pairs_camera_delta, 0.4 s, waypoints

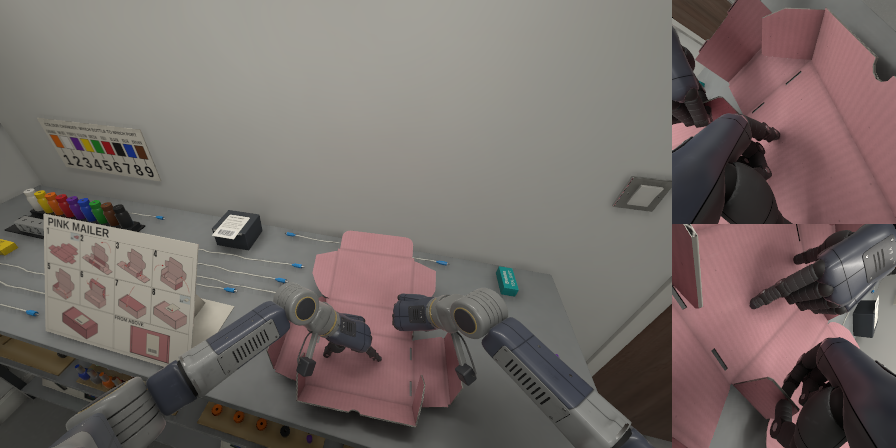R 183 228 715, 27 27 92, -96 9 25, 0, tips 17 38 106, 19 52 109, 7 44 66, -10 40 59, -21 40 53. L 37 307 701, 0 69 72, -100 -4 3, 73, tips 14 12 122, 18 -109 123, 7 -44 74, -10 -40 66, -21 -39 59. Base. Head 7 38. Camera 1534, 0 -79 -61

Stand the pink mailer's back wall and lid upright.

R: position x=-3 y=+34 z=-17 rotation rx=-0.8 ry=+0.2 rz=-0.5 thumb thumb_x=+4 thumb_y=+23 thumb_z=-17 index index_x=+6 index_y=-23 index_z=-21 middle middle_x=+0 middle_y=+1 middle_z=-3 ring ring_x=-1 ring_y=+2 ring_z=-3 little little_x=+0 little_y=+1 little_z=-2 | L: position x=-2 y=+8 z=+7 rotation rx=-0.4 ry=-0.2 rz=-0.7 grip=-14 thumb thumb_x=+5 thumb_y=-3 thumb_z=+1 index index_x=-4 index_y=+2 index_z=+0 middle middle_x=+0 middle_y=+0 middle_z=+0 ring ring_x=+0 ring_y=+0 ring_z=+0 little little_x=+0 little_y=+0 little_z=+0 | base forward=+0 left=+0 turn_left=+0.0
